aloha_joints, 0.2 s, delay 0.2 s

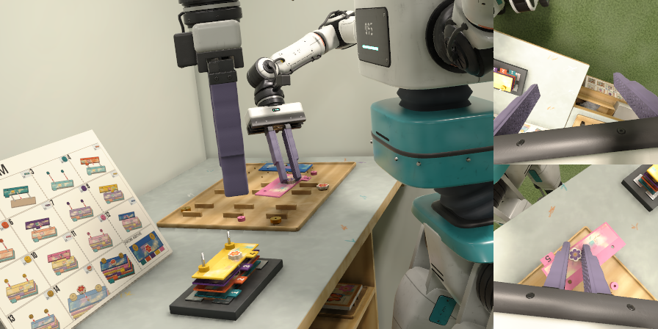R joints 96 91 -112 129 -69 63 -75, 282 -243 100, -9 54 -84, 98 22 4, 21. L joints -24 124 29 97 121 -87 22, 427 397 290, 0 0 -100, 0 100 0, 128. Torso joints 349. Base. Camera 447 1102 462, -5 -97 -23, -99 8 -11
[-0.423, 2.171, 0.510, 1.686, 2.108, -1.521, 0.379, 1.00, 1.673, 1.580, -1.962, 2.244, -1.198, 1.102, -1.311, 0.16, 0.349, 0.000, 0.000, 0.000]

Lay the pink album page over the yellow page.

[-0.424, 2.168, 0.512, 1.687, 2.107, -1.522, 0.380, 1.00, 1.702, 1.224, -1.968, 2.197, -1.185, 0.939, -1.066, 0.13, 0.350, 0.000, 0.000, 0.000]
